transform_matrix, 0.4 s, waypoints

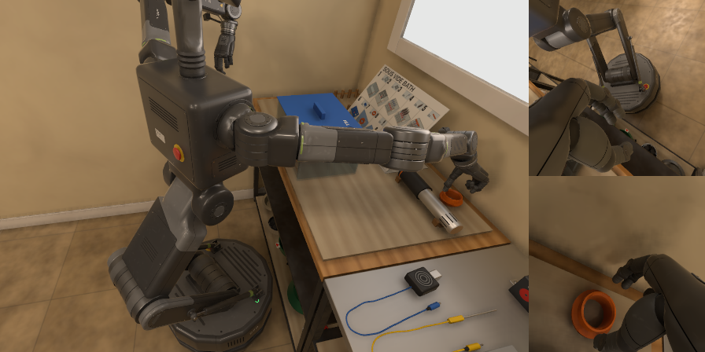R 640 -562 79, 0 0 -100, 76 -65 0, 72, tips 15 3 125, 24 90 126, 6 91 125, -10 40 66, -22 39 60. L 381 398 249, 19 10 -98, 85 49 21, 32, tips 14 -24 124, 23 -70 125, 6 -70 125, -10 -40 66, -22 -39 59. Base. Camera -330 -619 719, 52 54 -66, 74 -67 4
right matrix: 0.646 0.763 0.003 0.640 0.763 -0.646 0.001 -0.562 0.003 0.002 -1.000 0.079; gripper: 0.072; thumb: 0.015 0.003 0.125; index: 0.024 0.090 0.126; middle: 0.006 0.091 0.125; ring: -0.010 0.040 0.066; little: -0.022 0.039 0.060
left matrix: -0.498 0.847 0.187 0.381 0.867 0.488 0.101 0.398 -0.006 0.212 -0.977 0.249; gripper: 0.032; thumb: 0.014 -0.024 0.124; index: 0.023 -0.070 0.125; middle: 0.006 -0.070 0.125; ring: -0.010 -0.040 0.066; little: -0.022 -0.039 0.059
base: 0.000 0.000 0.000

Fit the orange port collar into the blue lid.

right matrix: 0.646 0.763 -0.005 0.641 0.763 -0.646 -0.002 -0.559 -0.005 -0.003 -1.000 0.042; thumb: 0.015 0.004 0.125; index: 0.024 0.091 0.126
left matrix: -0.498 0.847 0.187 0.381 0.867 0.488 0.100 0.398 -0.006 0.212 -0.977 0.249; ring: -0.010 -0.040 0.065; little: -0.021 -0.040 0.059
